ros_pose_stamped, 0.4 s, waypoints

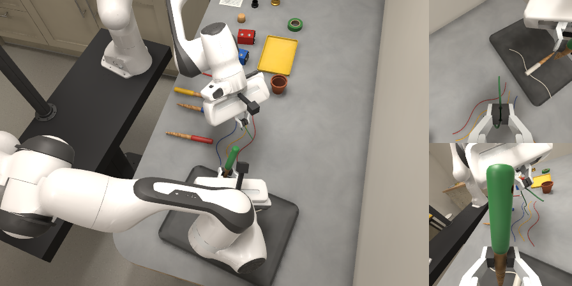R 669 -97 204, -54 80 -26, 82 43 -36, 15. L 660 67 219, 45 -39 -80, -59 -80 6, 2. Camera 846 -472 1124, -23 43 -87, 92 38 -6
right_pose: {position: {x: 0.6689, y: -0.0966, z: 0.2040}, orientation: {x: -0.502, y: -0.617, z: -0.177, w: 0.580}}
right_gripper: {position: 0.0146}
left_pose: {position: {x: 0.6595, y: 0.0670, z: 0.2192}, orientation: {x: 0.905, y: -0.287, z: 0.287, w: 0.125}}
left_gripper: {position: 0.0021}

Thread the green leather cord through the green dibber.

right_pose: {position: {x: 0.6688, y: -0.0962, z: 0.2041}, orientation: {x: -0.501, y: -0.617, z: -0.178, w: 0.580}}
right_gripper: {position: 0.0000}
left_pose: {position: {x: 0.6084, y: 0.0246, z: 0.2954}, orientation: {x: 0.947, y: -0.163, z: 0.269, w: 0.068}}
left_gripper: {position: 0.0055}
